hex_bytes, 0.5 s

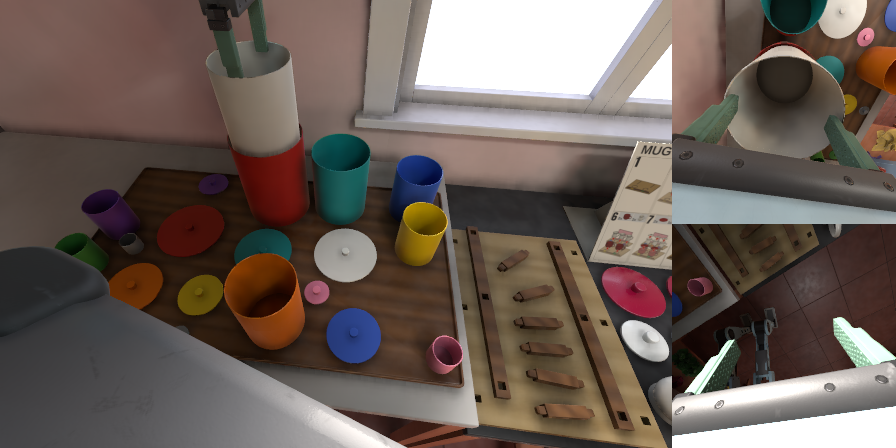R 355 226 -19, 0 100 0, 92 0 -40, 110. L -131 210 482, 0 100 0, -16 0 -99, 102. Base. Head 24 52. Camera 542, 0 79 62, 100 0 0

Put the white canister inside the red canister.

8008008008008008000008037FFC168008008000BA800800800800800
